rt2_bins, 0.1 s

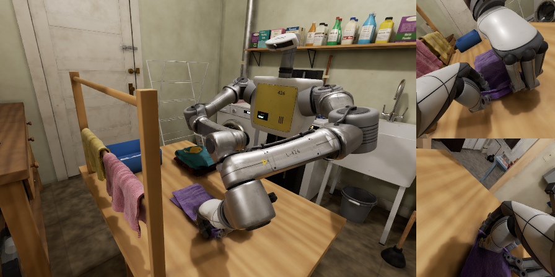R 615 225 819, 11 -1 -99, 0 100 -1, 15, tips 16 32 134, 25 63 136, 7 65 135, -11 65 131. L 709 227 817, -15 -7 -99, 0 100 -7, 5, tips 18 -44 131, 24 -63 134, 7 -66 133, -12 -66 131. Base. Camera 1026 521 1252, -63 -69 -34, -75 66 4

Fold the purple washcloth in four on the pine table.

0 128 127 128 128 128 128 242 128 129 128 128 127 128 128 127 128 128 127 128 128 126 128 128 128 128 255 128 128 128 128 128 128 128 129 128 128 128 128 128 128 128
